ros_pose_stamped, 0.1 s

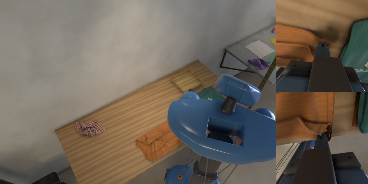R 383 69 896, 3 3 -100, 77 -64 0, 3. L 537 229 896, 3 4 -100, 77 -64 0, 4. Base. Camera -871 209 2741, 60 22 -77, 31 -95 -3
right_pose: {position: {x: 0.3827, y: 0.0692, z: 0.8962}, orientation: {x: -0.905, y: -0.425, z: -0.023, w: 0.008}}
right_gripper: {position: 0.0028}
left_pose: {position: {x: 0.5368, y: 0.2290, z: 0.8957}, orientation: {x: -0.904, y: -0.426, z: -0.022, w: 0.009}}
left_gripper: {position: 0.0038}
base: {forward: 0.0000, left: 0.0000, turn_left: 0.000}

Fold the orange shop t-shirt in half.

right_pose: {position: {x: 0.3675, y: 0.0820, z: 0.9254}, orientation: {x: -0.904, y: -0.426, z: -0.029, w: 0.011}}
right_gripper: {position: 0.0056}
left_pose: {position: {x: 0.5209, y: 0.2423, z: 0.9251}, orientation: {x: -0.904, y: -0.426, z: -0.031, w: 0.014}}
left_gripper: {position: 0.0000}
